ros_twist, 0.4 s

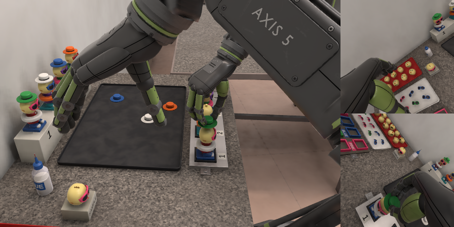R 359 29 128, -1 2 -100, 86 50 0, 17, tips 16 30 124, 24 62 125, 6 62 125, -10 42 56, -22 42 51. L 498 309 302, 0 0 -100, -100 0 0, 96, tips 15 12 123, 21 -106 124, 4 -106 125, -13 -107 122, -28 -104 102. Base. Camera 398 653 530, 7 -84 -54, -100 -8 0

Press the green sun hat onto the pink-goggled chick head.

right_twist: {linear: {x: -0.001, y: 0.000, z: -0.032}, angular: {x: 0.00, y: 0.00, z: 0.00}}
right_gripper: {position: 0.003}
right_thumb: {thumb_x: 0.000, thumb_y: 0.000, thumb_z: 0.000}
right_index: {index_x: 0.000, index_y: 0.000, index_z: 0.000}
right_middle: {middle_x: 0.000, middle_y: 0.000, middle_z: 0.000}
right_ring: {ring_x: 0.000, ring_y: 0.000, ring_z: 0.000}
right_little: {little_x: 0.000, little_y: 0.000, little_z: 0.000}
left_twist: {linear: {x: 0.000, y: -0.001, z: 0.000}, angular: {x: 0.00, y: 0.00, z: 0.00}}
left_gripper: {position: 0.096}
left_thumb: {thumb_x: 0.000, thumb_y: 0.000, thumb_z: 0.000}
left_index: {index_x: 0.000, index_y: 0.000, index_z: 0.000}
left_middle: {middle_x: 0.000, middle_y: 0.000, middle_z: 0.000}
left_ring: {ring_x: 0.000, ring_y: 0.000, ring_z: 0.000}
left_little: {little_x: 0.000, little_y: 0.000, little_z: 0.000}
cmd_vel: {linear: {x: 0.000, y: 0.000}, angular: {z: 0.000}}
